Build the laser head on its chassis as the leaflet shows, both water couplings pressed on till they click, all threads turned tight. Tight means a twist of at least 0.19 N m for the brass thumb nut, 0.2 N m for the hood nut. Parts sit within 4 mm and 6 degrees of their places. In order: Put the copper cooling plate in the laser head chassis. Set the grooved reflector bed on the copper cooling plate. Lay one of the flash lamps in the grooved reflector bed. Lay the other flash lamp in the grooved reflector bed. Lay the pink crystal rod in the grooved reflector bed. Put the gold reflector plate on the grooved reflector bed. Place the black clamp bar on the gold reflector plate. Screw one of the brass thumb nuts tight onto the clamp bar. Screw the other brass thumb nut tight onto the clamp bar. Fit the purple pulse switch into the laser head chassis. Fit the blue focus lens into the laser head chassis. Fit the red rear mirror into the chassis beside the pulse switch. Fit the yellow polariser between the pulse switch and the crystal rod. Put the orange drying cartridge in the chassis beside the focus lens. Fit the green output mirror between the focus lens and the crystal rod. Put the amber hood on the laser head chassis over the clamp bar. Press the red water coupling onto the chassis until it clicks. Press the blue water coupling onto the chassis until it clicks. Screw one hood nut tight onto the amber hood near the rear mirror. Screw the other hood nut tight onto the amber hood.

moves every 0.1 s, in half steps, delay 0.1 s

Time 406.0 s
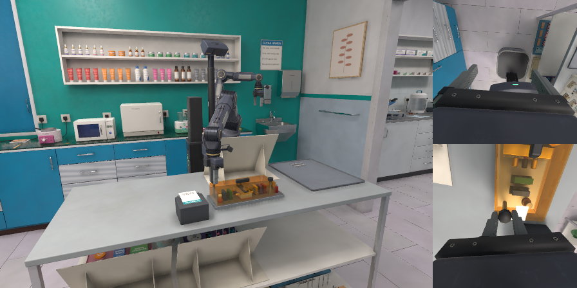C513 R497610517500600500550500414027e517516584 L589540767500600500528500404110e512478780

hold
R499498504500500500500
R499498504500500500490
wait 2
R499500504500546500500
R499500504500592500500
R499500504500616500500
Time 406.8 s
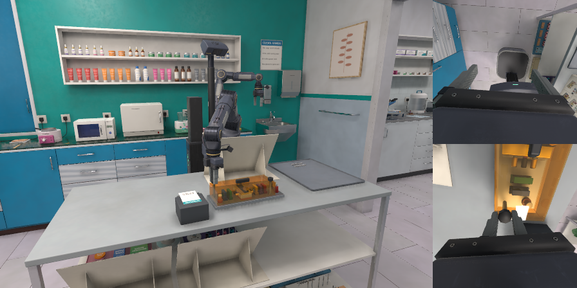C513 R497611517500600500532500405027e518516584 L589540767500600500528500404110e512478780

R499500504500616500500
R500500503500618500500
R500500503500616500500
R499500502498616499500
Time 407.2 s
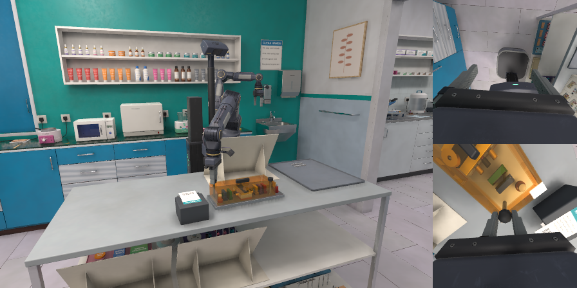C513 R497611518500600500451500413027e523517583 L589540767500600500528500404110e512478780

R499500502498614499500
R499500502500614500500
R499500502500616500500
R499500502500616500500
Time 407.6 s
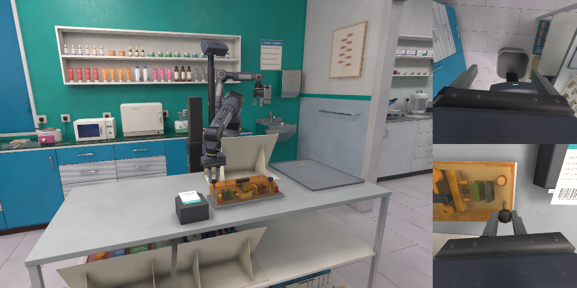C513 R497611518500600500403500476027e527518582 L589540767500600500528500404110e512478780

R499500502500618500500
R498500503500616500500
R498500503500614500500
R498500503500616500500
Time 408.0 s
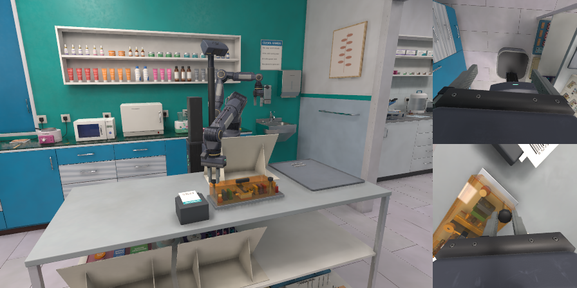C513 R497611518500600500411500546027e530520582 L589540767500600500528500404110e512478780

R498500503500618500500
R498500503500616500500
R498500503500616500500
R498500503500616500500
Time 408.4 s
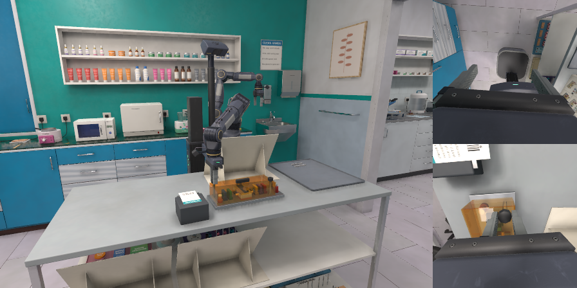C513 R498611517500600500484500599027e534523580 L589540767500600500528500404110e512478780

R498500503500616500500
R498500503500618500500
R496500505500610500510
R496500505500572500509
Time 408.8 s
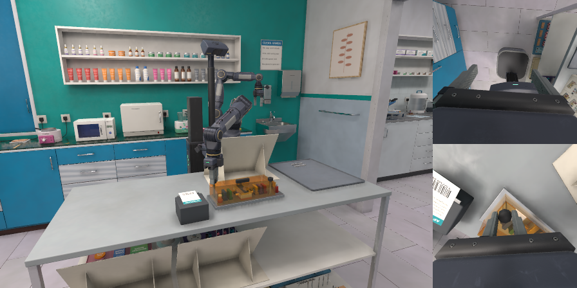C513 R497611517500600500561500579027e536525580 L589540767500600500528500404110e512478780

R496500505500522500500
R496500505500460500500
R499498502500412500500e494496501
R500498500500390500500
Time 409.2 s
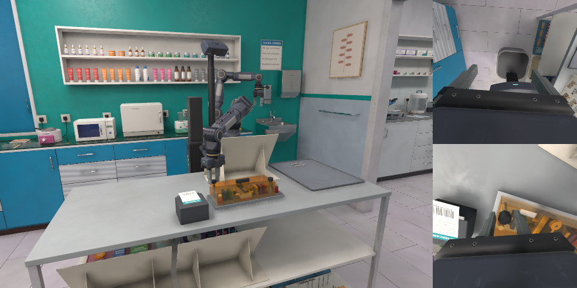C513 R497611518500600500568500573036e536525580 L589540767500600500528500404110e512478780

R500498500500384500500
R499498502500382500500
R499498502500386500500
R499498502500386500500
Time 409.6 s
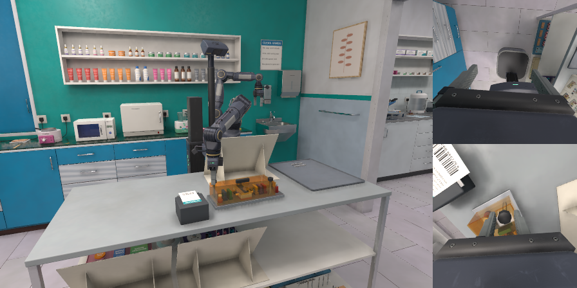C513 R497611518500600500484499599036e533523580 L589540767500600500528500404110e512478780

R499498502500386500500
R499498502500384500500
R499498502500382500500
R499498502500384500500
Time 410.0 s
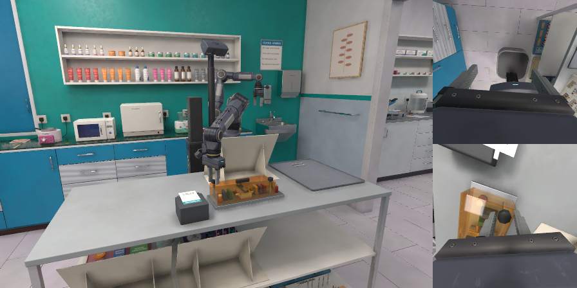C513 R497611518500600500417500556036e530520581 L589540767500600500528500404110e512478780

R499498502500386500500
R499498502500384500500
R499498502500384500500
R500498503500384500500
